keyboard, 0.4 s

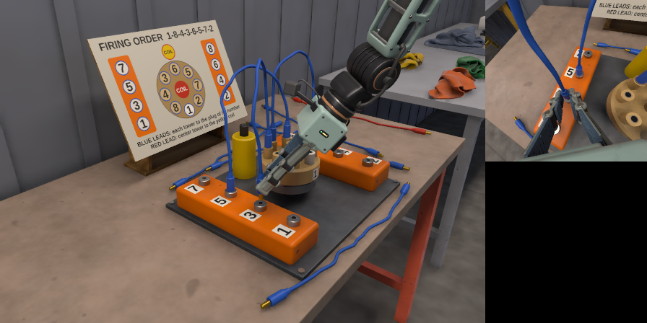R 46 385 685, -61 79 3, 5 0 100, 16. Base. Camera 1311, 0 45 89, 100 0 0

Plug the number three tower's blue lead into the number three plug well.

> a1 f9 i1 e1 x16
